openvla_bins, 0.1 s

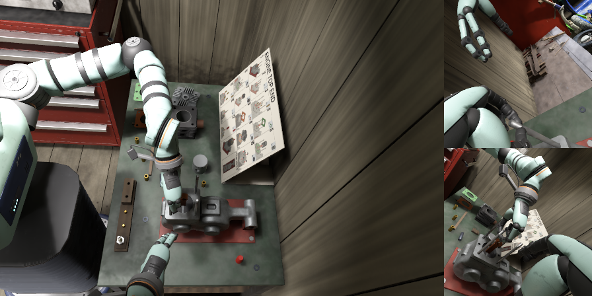R -133 239 678, -6 34 94, 37 -87 33, 81, tips 13 -10 103, 18 89 104, 3 90 105. L -131 142 813, -11 54 83, -37 -80 47, 0, tips 14 -32 90, 15 -47 91, 6 -36 56. Base. Camera 1797, 13 -51 -85

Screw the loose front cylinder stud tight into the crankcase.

128 128 128 128 128 128 255 128 128 128 128 128 128 128 128 128 128 128 128 125 139 147 0 128 128 128 128 128 128 128 128 128 128 128 128
